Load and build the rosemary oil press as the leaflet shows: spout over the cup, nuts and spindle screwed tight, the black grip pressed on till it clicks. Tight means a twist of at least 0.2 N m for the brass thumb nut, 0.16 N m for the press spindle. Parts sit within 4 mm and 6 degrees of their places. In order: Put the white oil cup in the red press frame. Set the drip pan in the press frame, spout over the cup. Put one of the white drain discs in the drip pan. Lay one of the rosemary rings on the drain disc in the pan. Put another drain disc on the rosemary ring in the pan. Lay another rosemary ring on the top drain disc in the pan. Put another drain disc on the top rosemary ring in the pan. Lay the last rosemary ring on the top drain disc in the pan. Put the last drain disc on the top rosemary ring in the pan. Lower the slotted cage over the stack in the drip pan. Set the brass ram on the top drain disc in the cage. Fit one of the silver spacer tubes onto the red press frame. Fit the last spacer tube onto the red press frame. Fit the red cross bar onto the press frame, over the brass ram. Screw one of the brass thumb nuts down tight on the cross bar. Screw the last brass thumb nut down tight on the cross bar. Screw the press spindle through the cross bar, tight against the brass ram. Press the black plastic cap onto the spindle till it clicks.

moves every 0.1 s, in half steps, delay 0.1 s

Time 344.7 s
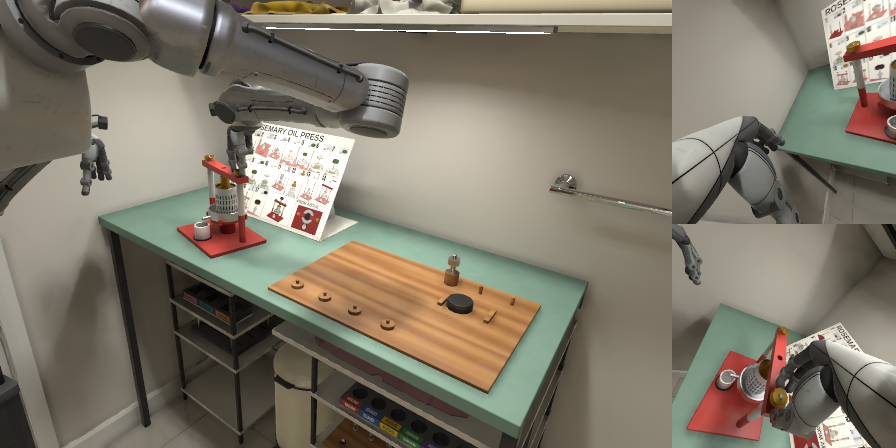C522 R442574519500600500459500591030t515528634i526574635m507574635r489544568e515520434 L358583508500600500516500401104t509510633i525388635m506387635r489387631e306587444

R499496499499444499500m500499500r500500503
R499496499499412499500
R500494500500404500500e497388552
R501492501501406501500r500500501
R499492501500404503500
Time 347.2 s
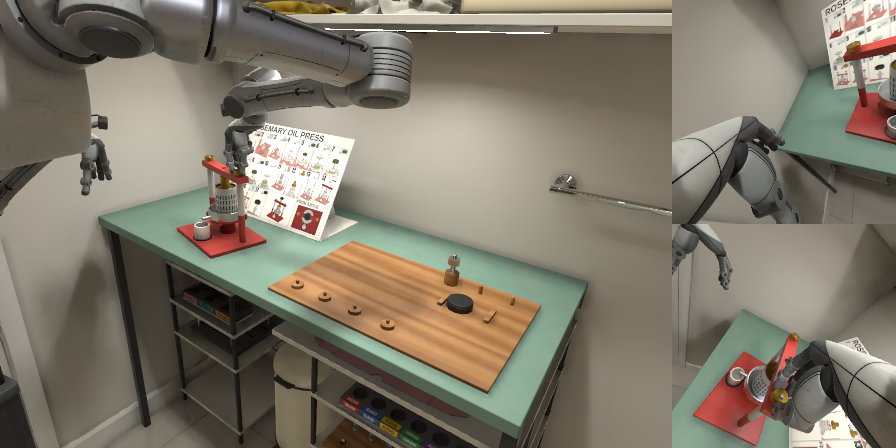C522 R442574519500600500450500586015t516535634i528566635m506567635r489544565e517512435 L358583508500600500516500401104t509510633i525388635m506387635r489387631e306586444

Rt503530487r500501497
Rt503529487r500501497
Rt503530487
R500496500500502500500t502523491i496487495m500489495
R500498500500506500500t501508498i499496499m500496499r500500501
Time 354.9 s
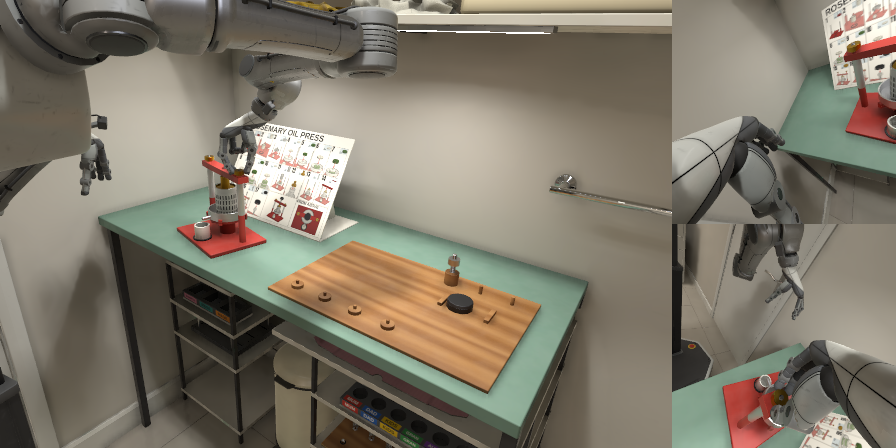C522 R442574519500600500402501521020t516532634i526567635m507570636r489543571e513499447 L357582508500600500516500401104t509510633i525388635m506387635r489387631e306587444

R501498501503552500500t503529488r500500497
R500498500503552500500t503528488m499484493r500500497
R500498500500554500500t503528488r500500497
R500498500500554500500t503528489i495484494r500500497
R500498500503554500500t503528489r500501497
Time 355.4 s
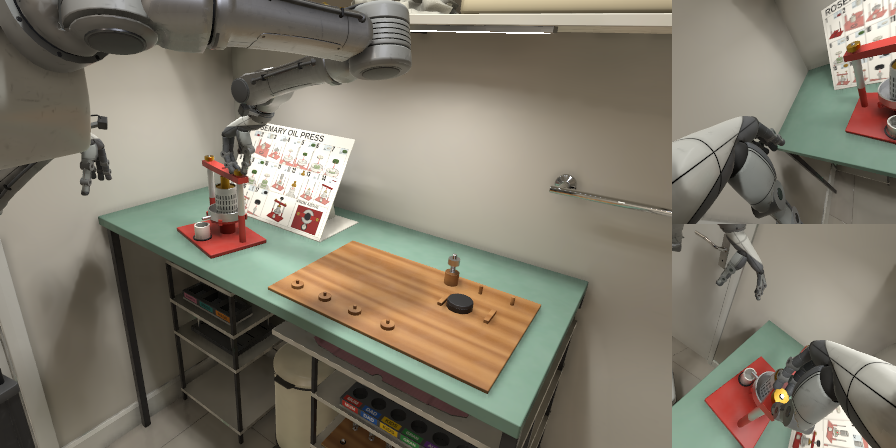C522 R442574519501600499426501567016t516534633i528566635m506568635r489543566e517502439 L358583508500600500516500401104t509510633i525388635m506387635r489387631e306586444

R501500501503550500500t503529488r500501497
R504500504503534500500t503530488i496484494m499480491r500501497
Rt503529488m499479491
Rt503530488i497486495r500501498
Rt503530488
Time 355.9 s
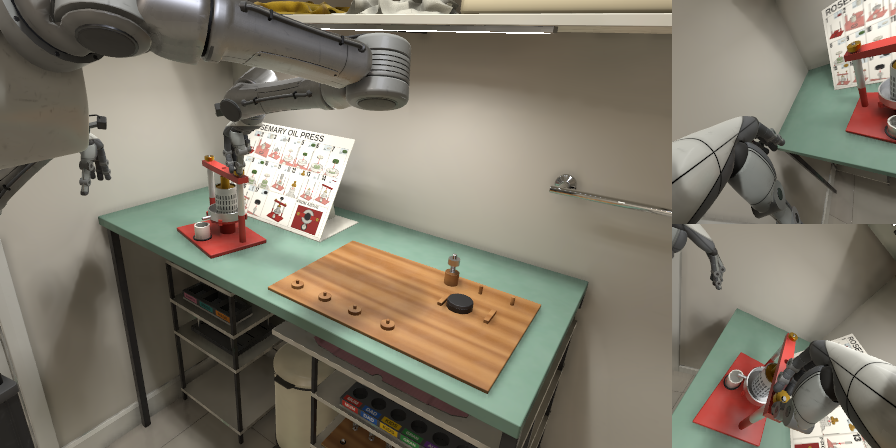C522 R441574518500600500448500585014t516535633i526562635m506569636r489545561e517510436 L357583508500600500516500401104t509510633i525388635m506387635r489387631e306586444

R500500500500500500500t503530488r500502499
Rt503530488
Rt503530488i497488495
Rt502530487i497489495
R499498499500500500500t502530487
Rt502530487
Rt502530487
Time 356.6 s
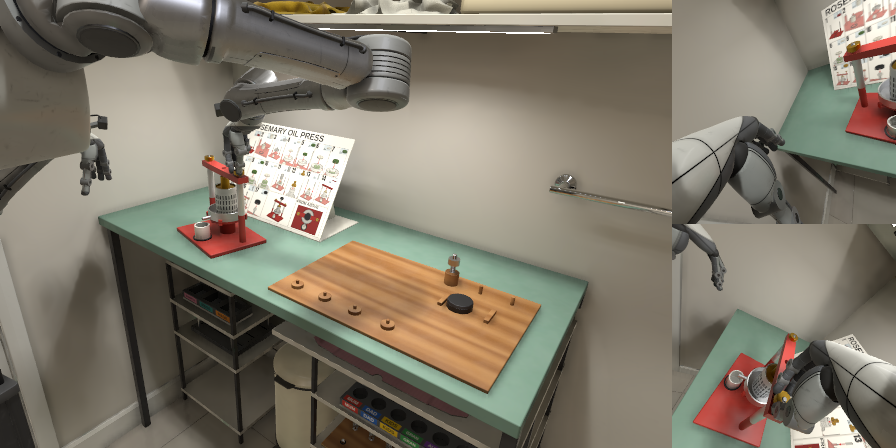C522 R440574518500600500447500585013t516535633i526560634m505569636r489547560e517510436 L358583508500600500516500401104t509510633i525388635m506387635r489387631e306586444

Rt502530488
R499498499t502530488
Rt502530487m500479490
Rt502530487
Rt501530488
Rt501530488i498490496
R500498500500502500500t500517494i499494498m501488495
R507498504501508499500t500502500i500499500m500499500
R510500504500510497500t500499500i499501500m499500500
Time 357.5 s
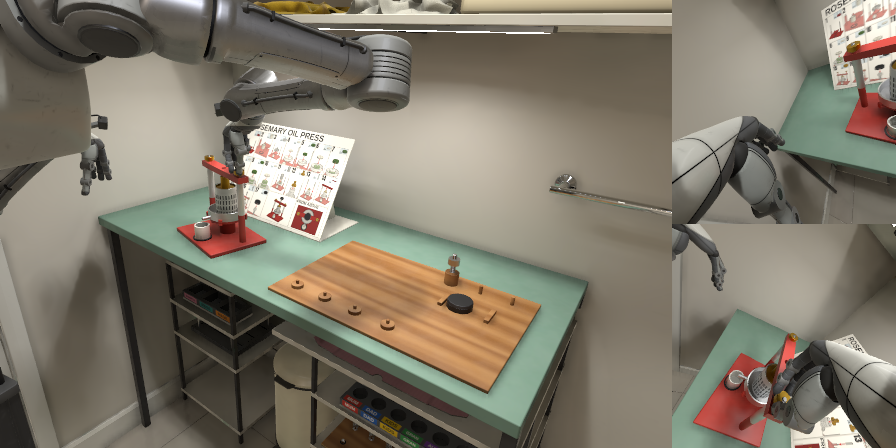C522 R441574518500600500449500586014t516534633i527561635m506569636r489547560e517511436 L358583508500600500516500401104t509510633i525388635m506387635r489387631e306586444

R510500504m499500500
Rt500500499i499500499m500500499
Rt500500499m500501500
Rt500497500i499501499m500505500
Rt499495500i499507499r500498505
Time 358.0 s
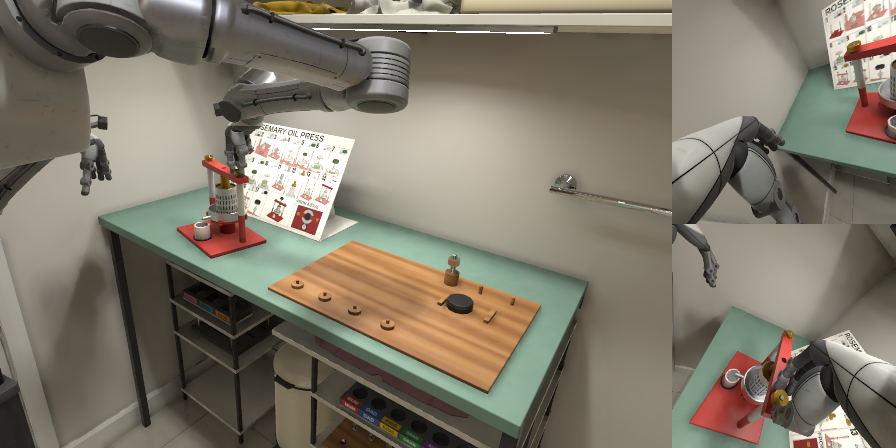C522 R442574519500600500451500587021t515531633i527566635m505572636r489547560e517511436 L358583508500600500516500401104t509510633i525388635m506387635r489387631e306586444

Ri499508499m501502499
Rt500498501i499507500r500499506
Ri500503501r500499506
Ri500500501r500499505
Rt500501500m501500500r500499504
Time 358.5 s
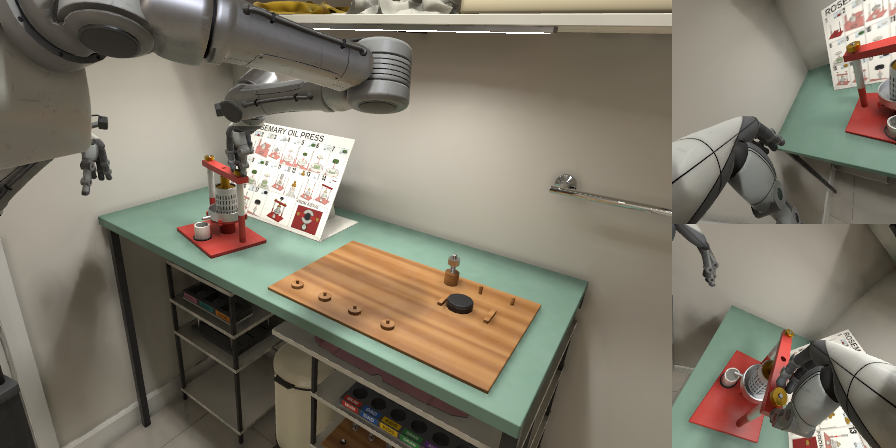C522 R442574519501600500451500587030t515527634i525575635m506574635r489544568e517511436 L358583508500600500516500401104t509510633i525388635m506387635r489387631e306586444

hold
Ri500499500
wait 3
R503488497500502500500t499497500i500504500m500503500
R511468494500506500500t499495500i500505500m500505500
R529460486500512500500
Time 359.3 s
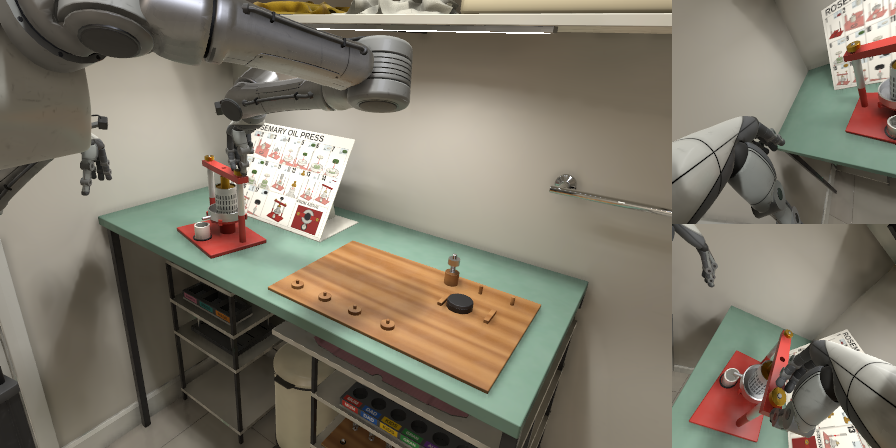C522 R443572519501600500452500588032t515527634i526575635m507575635r489544571e517511436 L358583508500600500516500401104t509510633i525388635m506387635r489387631e306586444

R557468477500522500500
R580482468500532500500
R589498463500536500500
R592510463500536500500e523496429
R591520465500536500500
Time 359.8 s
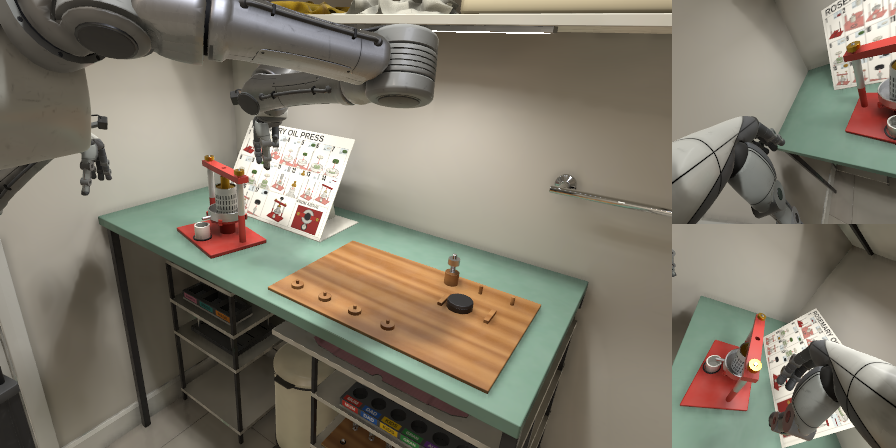C522 R464568511500600500479500598039t514523634i526578635m507578635r489544571e525506418 L358583508500600500516500401104t509510633i525388635m506387635r489387631e306586444

R590524466499536499500
R590526466499536499500
R589526463499536499500
R589526463501536499500
R591526465501536499500e504496449
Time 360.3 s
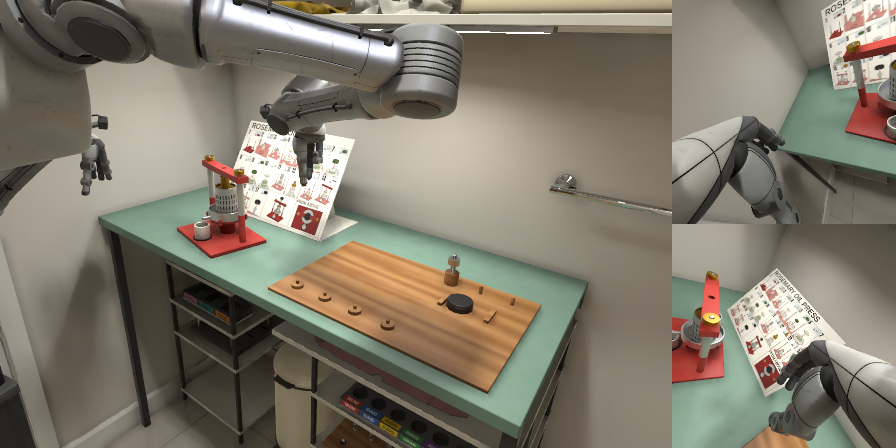C522 R489575502500600500512500599039t514523634i526578635m507579635r489544571e528508400 L358583508500600500516500401104t509510633i525388635m506387635r489387631e306587444

R591526465499536499500
R590524466499536499500
R590526466500536497500
R590526466500536497500
R588524465501536499500
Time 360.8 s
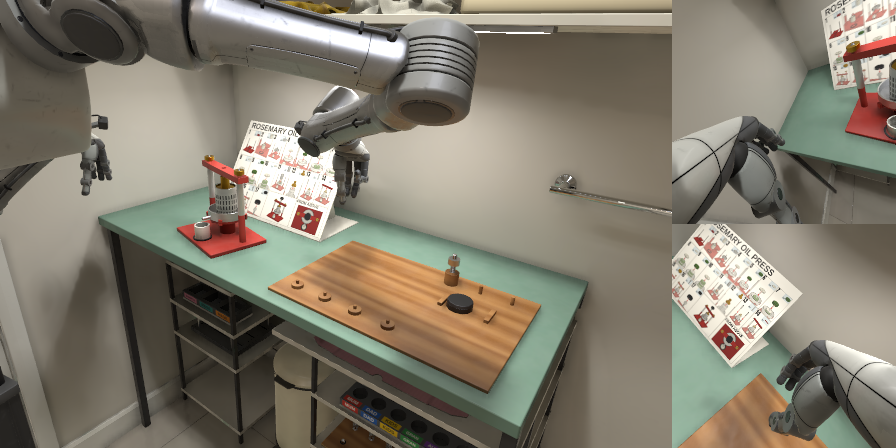C522 R514582493500600499544501590039t514523634i526578635m507579635r489544571e528507389 L358583508500600500516500401104t509510633i525388635m506387635r489387631e306586444

R588524465501538499500
R590524466500538497500e500498483
R590526466499536499500e500498489
R590524466499536499500
R588524465499536499500
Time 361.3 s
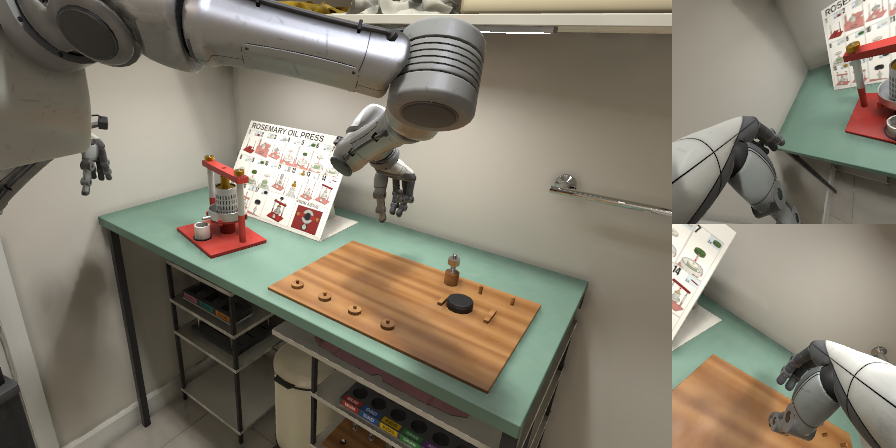C522 R538589484499600499572501569039t514523634i526578635m507579635r489544571e528507383 L358583508500600500516500401104t509510633i525388635m506387635r489387631e306586444

R588524465500536497500
R587524466501536499500
R583522468501534499500
R574520471500530497500
R562516476500526497500e499510513
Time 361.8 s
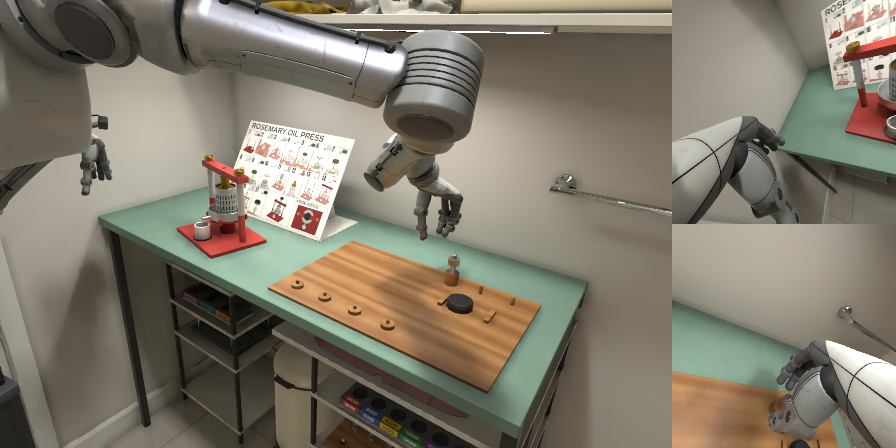C522 R560596476499600500589501546039t514523634i526578635m507579635r489544571e527510382 L358582508500600500516500401104t509510633i525388635m506387635r489387631e306586444

R548512482499520499500
R535508486499516499500
R521504489500510497500
R508500494
hold
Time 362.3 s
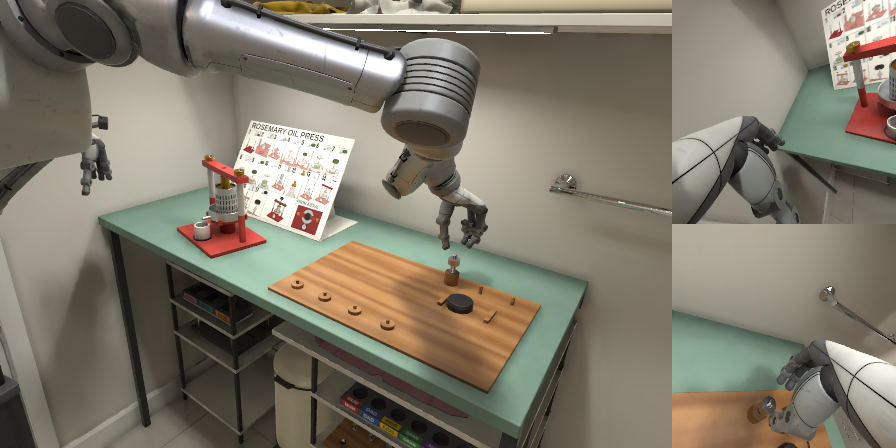C522 R571599472500600499595500532039t514523634i526578635m507579635r489544571e527512384 L358583508500600500516500401104t509510633i525388635m506387635r489387631e306586444

R497496500500500500500
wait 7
R497496500
hold
hold
R496516499
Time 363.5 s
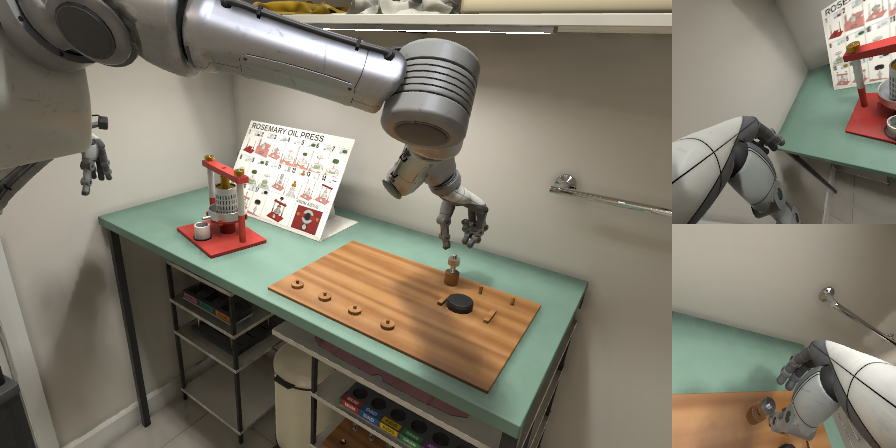C522 R571599473500600499595500532039t514523634i526578635m507579635r489544571e527512384 L358583508500600500516500401104t509510633i525388635m506387635r489387631e306586444

R496532499501502499500
R496540499
R497538500
R499528499500500500500
R496518499t501503500i500499500m500498500
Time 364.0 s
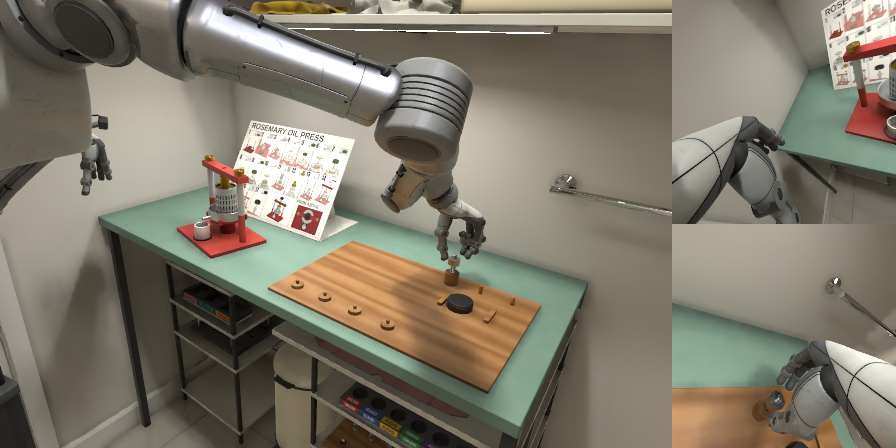C522 R571608473500600500595500531039t514523634i526578635m507579635r489544571e525519386 L358583508500600500516500401104t509510633i525388635m506387635r489387631e306586444

R496508499t501506500i500495500m500495500
R496502499t501506500
Rt501505500i500495500m500495500
R499498499t501504500i500495500m500495500
Rt501504500i500495500m500495500
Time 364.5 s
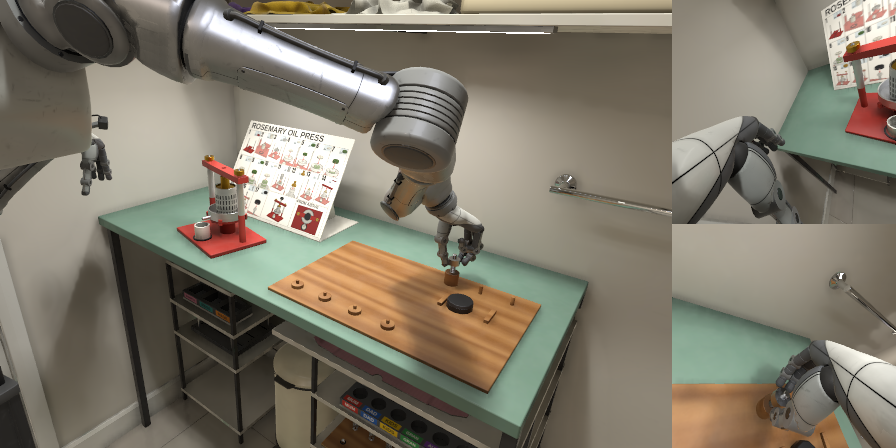C522 R570610473500600500595500532026t515530634i526573635m507573635r489544571e525520387 L358583508500600500516500401104t509510633i525388635m506387635r489387631e306586444

Ri500495500m500495500
Rt500499500i500495500m500495500
Rt500505499i500498499m500498499
Rt501515496i499495498m499495498r500500497
Rt503524492i498493497m499493496
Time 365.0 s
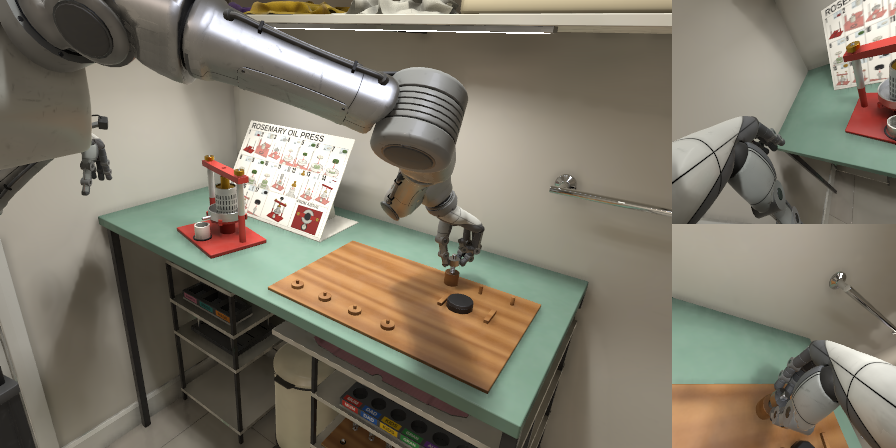C522 R571610473500600500595500531021t515530634i526568635m507568635r489544571e525520387 L358583508500600500516500401104t509510633i525388635m506387635r489387631e306586444

Rt502523492i498490497m499491496r500500497
Rt502522493i498488497m500489496r500500497
Rt502521493i499487496r500500497
Rt502521493r500500497
R497494500t502521493i498488496m499489495r500501497
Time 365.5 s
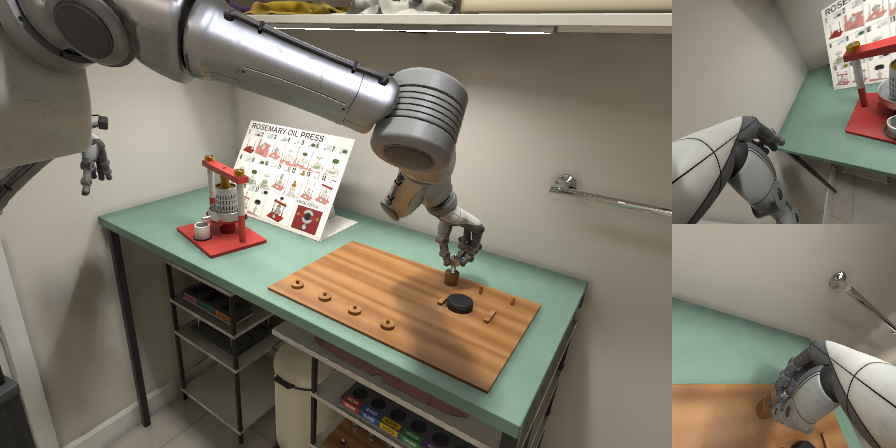C522 R571610473500600500595500531018t516533634i526568635m507568635r489544566e525520387 L358583508500600500516500401104t509510633i525388635m506387635r489387631e306586444

R497472500t502521493r500501497
R497442500t502521493r500501497
R496414499t502521493r500501497e514444485
R496396499t501521493m500490496e515430484
R494386500500498500500t501521493r500501499e512426481
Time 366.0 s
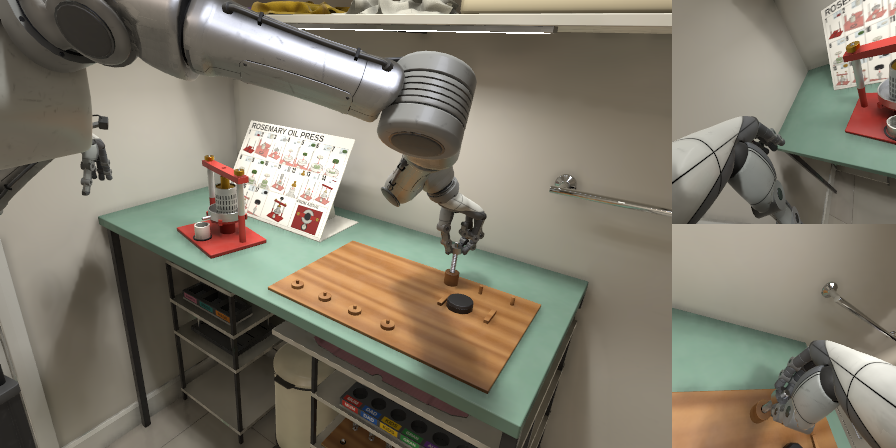C522 R570600473500600500595500531018t516533634i525568635m506568635r489545562e526514384 L358583508500600500516500401104t509510633i525388635m506387635r489387631e306586443

R484386502500494500500t501521493
R465394505499488501500t501521493
R442404509499478501500t501521493
R421424514499470501500t501521493
R406444518500464500500t501521493
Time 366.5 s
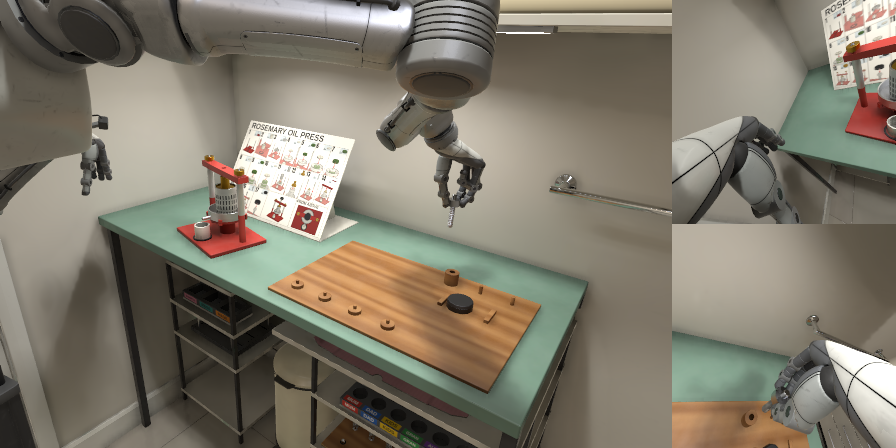C522 R562570474501600500591499543018t516533634i525568635m506568635r489546561e528493377 L358583508500600500516500401104t509510633i525388635m506387635r489387631e306586444

R400464518501462501500t501521493
R400476518500460503500t501521493
R399486520499460501500t501521493e501490501
R397490521499460501500t501521493e500498508
R397492521500460503500t500521493e503506508
